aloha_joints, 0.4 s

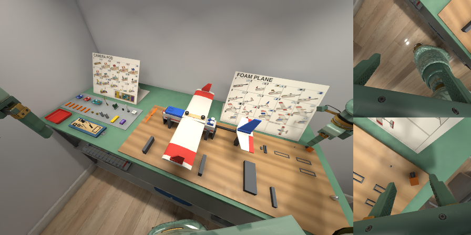R joints 72 80 -85 50 125 -85 -25, 366 -711 80, 1 0 -100, 31 -95 0, 60. L joints 138 74 -109 122 155 -126 93, 365 341 330, 0 0 -100, 0 -100 0, 110. Torso joints 326. Base. Head -8 46. Camera 150 -11 563, 69 -10 -72, -14 -99 0
[2.416, 1.292, -1.906, 2.134, 2.703, -2.202, 1.627, 1.00, 1.264, 1.392, -1.483, 0.875, 2.173, -1.492, -0.430, 0.55, 0.326, 0.000, 0.000, 0.000, -0.138, 0.805]

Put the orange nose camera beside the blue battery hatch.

[2.416, 1.291, -1.906, 2.134, 2.703, -2.203, 1.628, 1.00, 1.243, 1.375, -1.485, 0.840, 2.178, -1.464, -0.462, 0.55, 0.326, 0.000, 0.000, 0.000, -0.138, 0.806]
